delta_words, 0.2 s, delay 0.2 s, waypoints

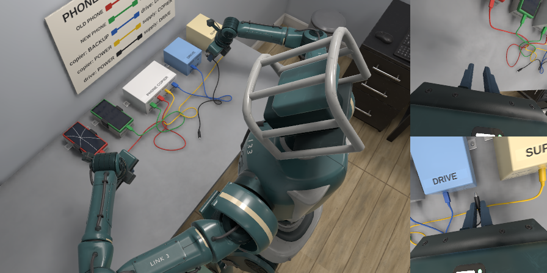R 84 1053 1031, -27 94 20, 60 1 80, 10. L -188 964 440, 6 95 32, 56 -29 77, 23. Base. Camera 1122, 5 85 52, 100 -5 0

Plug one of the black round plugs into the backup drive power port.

R left 22 down 17 near 15 tipnear 1 tipleft 1 close 10 L away 1 B500500500
